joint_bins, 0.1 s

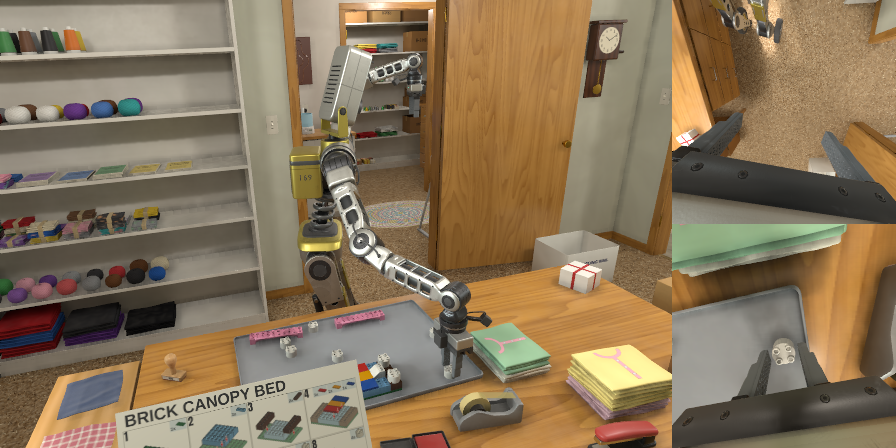R joints 17 52 12 42 -137 82 -61, 320 -662 34, 0 0 -100, 32 -95 0, 39. L joints -14 138 35 80 136 -106 19, 386 337 567, 0 0 -100, 0 100 0, 110. Torso joints 469. Base. Camera 48 -1600 795, -1 94 -35, 100 -1 -4

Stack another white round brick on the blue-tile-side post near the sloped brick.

130 128 127 125 127 127 127 89 128 128 128 128 128 128 128 255 128 128 128 128
